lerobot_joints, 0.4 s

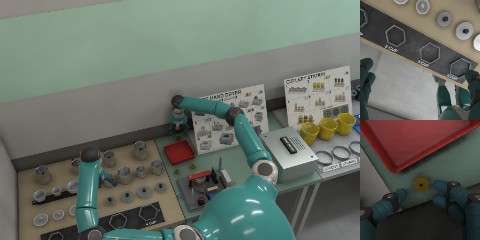R joints 119 56 -92 59 104 -85 -18, 660 -265 908, 4 -3 -100, 70 71 0, 36, tips 0 -27 145, 12 26 146, -12 26 147. L joints 125 86 -70 94 -70 110 -50, 484 328 1085, 0 0 -100, 0 -100 0, 126, tips 0 75 145, 12 -74 147, -12 -74 147. Torso joints 394. Base. Camera -430 704 2346, 55 -49 -68, -67 -74 -1
{"right_j1.pos": 118.6, "right_j2.pos": 56.0, "right_j3.pos": -91.7, "right_j4.pos": 58.8, "right_j5.pos": 103.5, "right_j6.pos": -84.5, "right_j7.pos": -18.1, "right_grip.pos": 28, "right_thumb_x.pos": 0.0, "right_thumb_y.pos": -27.1, "right_thumb_z.pos": 145.4, "right_index_x.pos": 11.5, "right_index_y.pos": 25.9, "right_index_z.pos": 146.4, "right_middle_x.pos": -11.5, "right_middle_y.pos": 25.8, "right_middle_z.pos": 146.8, "left_j1.pos": 124.7, "left_j2.pos": 86.3, "left_j3.pos": -70.0, "left_j4.pos": 94.1, "left_j5.pos": -69.7, "left_j6.pos": 109.8, "left_j7.pos": -49.7, "left_grip.pos": 100, "left_thumb_x.pos": 0.0, "left_thumb_y.pos": 75.1, "left_thumb_z.pos": 145.4, "left_index_x.pos": 11.5, "left_index_y.pos": -74.0, "left_index_z.pos": 146.6, "left_middle_x.pos": -11.5, "left_middle_y.pos": -74.0, "left_middle_z.pos": 146.6, "t1.pos": 394.4, "forward.pos": 0.0, "left.pos": 0.0, "turn_left.pos": 0.0}

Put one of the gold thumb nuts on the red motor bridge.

{"right_j1.pos": 118.0, "right_j2.pos": 55.8, "right_j3.pos": -91.5, "right_j4.pos": 58.3, "right_j5.pos": 103.7, "right_j6.pos": -84.2, "right_j7.pos": -18.6, "right_grip.pos": 28, "right_thumb_x.pos": 0.0, "right_thumb_y.pos": -26.1, "right_thumb_z.pos": 145.4, "right_index_x.pos": 11.5, "right_index_y.pos": 25.3, "right_index_z.pos": 147.0, "right_middle_x.pos": -11.5, "right_middle_y.pos": 25.7, "right_middle_z.pos": 147.0, "left_j1.pos": 124.7, "left_j2.pos": 86.3, "left_j3.pos": -70.0, "left_j4.pos": 94.1, "left_j5.pos": -69.7, "left_j6.pos": 109.8, "left_j7.pos": -49.6, "left_grip.pos": 100, "left_thumb_x.pos": 0.0, "left_thumb_y.pos": 75.1, "left_thumb_z.pos": 145.4, "left_index_x.pos": 11.5, "left_index_y.pos": -74.0, "left_index_z.pos": 146.6, "left_middle_x.pos": -11.5, "left_middle_y.pos": -74.0, "left_middle_z.pos": 146.6, "t1.pos": 394.4, "forward.pos": -0.2, "left.pos": -0.1, "turn_left.pos": 0.0}
